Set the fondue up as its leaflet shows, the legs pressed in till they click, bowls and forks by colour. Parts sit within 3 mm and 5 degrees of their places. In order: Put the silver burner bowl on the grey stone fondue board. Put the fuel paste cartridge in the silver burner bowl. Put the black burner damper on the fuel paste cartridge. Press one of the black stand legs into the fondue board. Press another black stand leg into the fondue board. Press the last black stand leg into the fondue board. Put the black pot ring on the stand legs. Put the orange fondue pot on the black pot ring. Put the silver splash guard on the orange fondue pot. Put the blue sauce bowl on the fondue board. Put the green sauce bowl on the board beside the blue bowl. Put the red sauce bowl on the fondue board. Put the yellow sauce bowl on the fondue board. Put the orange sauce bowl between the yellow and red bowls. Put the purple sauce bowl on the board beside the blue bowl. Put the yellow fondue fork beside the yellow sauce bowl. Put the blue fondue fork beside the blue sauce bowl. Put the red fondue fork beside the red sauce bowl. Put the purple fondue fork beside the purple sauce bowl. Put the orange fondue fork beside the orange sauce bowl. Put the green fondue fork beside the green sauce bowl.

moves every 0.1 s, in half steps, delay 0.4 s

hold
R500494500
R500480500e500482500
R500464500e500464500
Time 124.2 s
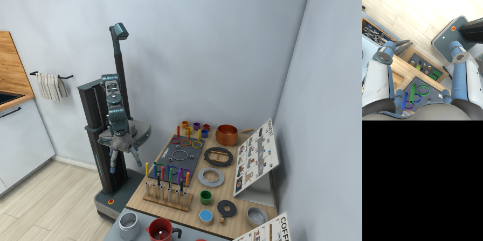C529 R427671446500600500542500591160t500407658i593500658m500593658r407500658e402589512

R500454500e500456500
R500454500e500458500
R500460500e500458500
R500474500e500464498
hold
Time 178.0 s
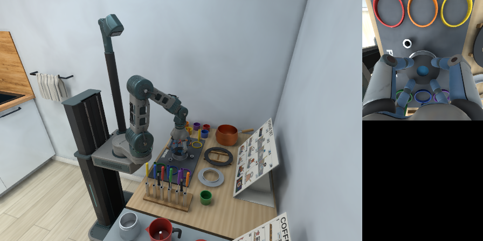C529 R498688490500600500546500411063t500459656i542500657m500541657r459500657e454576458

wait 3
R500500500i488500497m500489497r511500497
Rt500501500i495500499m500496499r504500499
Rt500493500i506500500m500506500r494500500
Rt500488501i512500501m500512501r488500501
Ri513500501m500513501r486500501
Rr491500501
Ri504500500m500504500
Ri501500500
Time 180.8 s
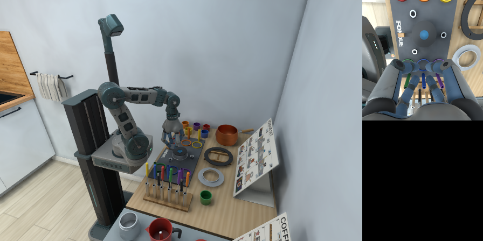C529 R488661466503600497547496412027t500478658i523500658m500523658r477500658e421579438

R463504414494500499500
R464508421487500495500
R468512430481500492500e455502488
R481516445480500489500e467494481
R490518459480500489500e483496482
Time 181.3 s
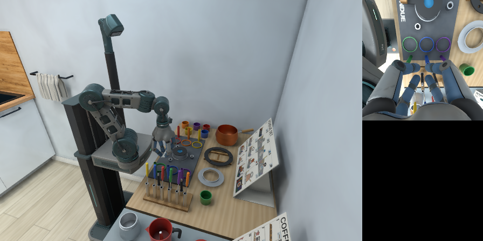C529 R478660442502600498548497412024t500479658i522500658m500522658r479500658e405580440

R502520474483500492500e495496487
R505520485487500495500e504494491
R504514493
hold
hold
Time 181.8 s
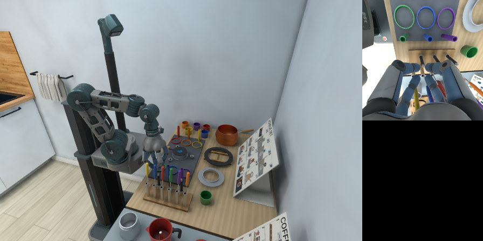C529 R472663426510598483547480414024t500479658i522500658m500521658r479500658e398580437

hold
R500518500
R500536500
R500546500e520486511
R500546502e524484511
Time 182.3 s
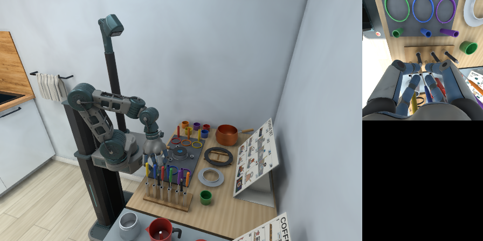C529 R473666425511597479546476415024t500479658i522500658m500521658r479500658e398579437

R498540502e523490509
R500532500500498498500e517494508
R500518500
hold
hold
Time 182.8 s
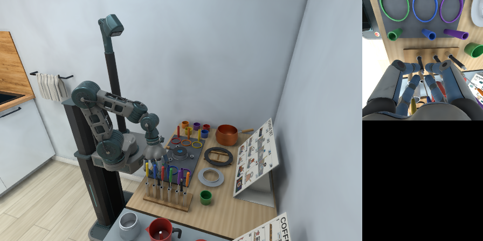C529 R472676425511597478546476415024t500479658i522500658m500521658r479500658e405576439

Rt500505500i494500500m500495500r505500500
hold
Rt500505500i494500500m500495500r506500500
Rt500505500i494500500m500494500r506500500
Rt500505500i494500500m500494500r506500500
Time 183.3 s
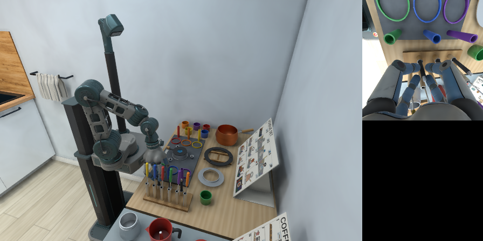C529 R473679425512597479547476415023t500479658i522500658m500521658r479500658e406576440

Rt500506500i494500500m500494500r506500500
Rt500506497i491500495m500491495r509500495
Rt500516489i475500483m500475483r524500483
Rt500525481i462500469m500462469r537500469
Rt500527480i460500466m500460467r540500467
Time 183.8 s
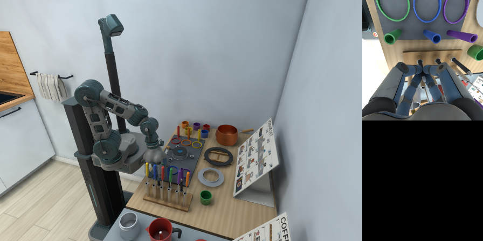C529 R472679425512597479547476415010t500486658i514500659m500515659r486500658e405576440

Rt500526482r539500468
Ri461500467
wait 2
R500476500
R500454502
R502450509
R511458515
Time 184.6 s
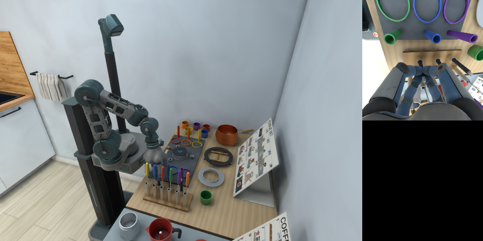C529 R472679425512597479547476415005t500488656i512500657m500513657r488500657e406576440

R532466523505500505500
R552472534511500506500
R568478543511500506500
R575482549511498506500
R576486555509498506500
